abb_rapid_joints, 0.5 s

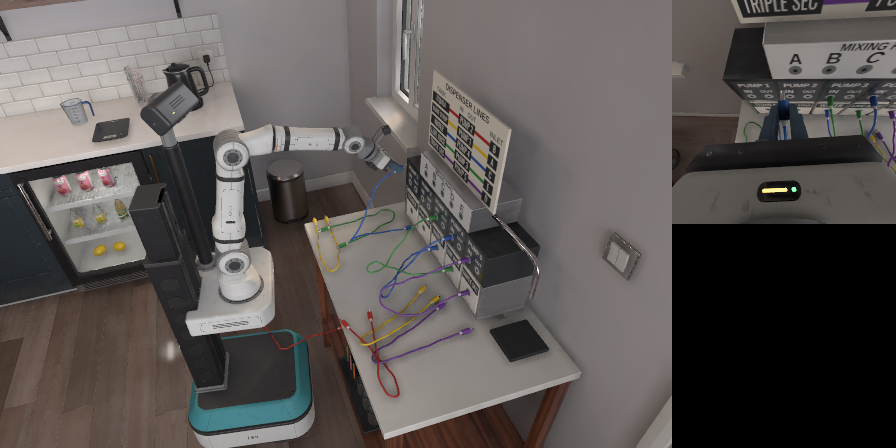R joints -9 5 97 9 31 -12, 653 113 1118, 71 20 -68, 26 -97 -1, 15. Torso joints 347. Base. Camera 333 -1244 1997, 6 78 -63, 99 -12 -6
MoveAbsJ [-9.1,4.9,97.4,9.1,31.1,-11.6], vmax, fine, tool0;
g_MoveTo 14.7;
Set_torso [346.5];
Set_base [0.0,0.0,0.0];

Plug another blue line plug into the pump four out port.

MoveAbsJ [-9.9,1.6,84.8,5.6,39.1,-6.3], vmax, fine, tool0;
g_MoveTo 0.4;
Set_base [-0.1,0.0,0.0];
